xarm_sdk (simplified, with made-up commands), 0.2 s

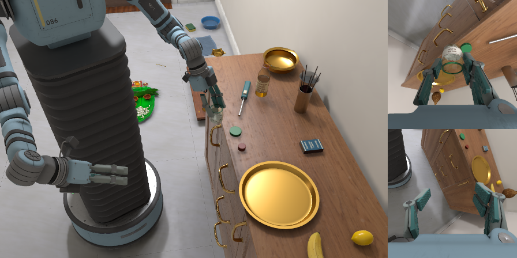R 531 -86 246, -3 70 -71, 68 53 50, 91. L 369 358 137, 39 18 -90, -40 92 1, 45. Camera 1111 -182 1022, -58 35 -74, 52 85 0
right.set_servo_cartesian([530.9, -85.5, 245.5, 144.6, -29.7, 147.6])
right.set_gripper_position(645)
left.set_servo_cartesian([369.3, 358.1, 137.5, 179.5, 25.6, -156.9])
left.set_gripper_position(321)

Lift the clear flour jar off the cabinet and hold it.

right.set_servo_cartesian([527.5, -58.6, 236.4, 137.6, -41.1, 142.1])
right.set_gripper_position(623)
left.set_servo_cartesian([405.2, 317.6, 153.3, 180.2, 25.9, -165.6])
left.set_gripper_position(289)
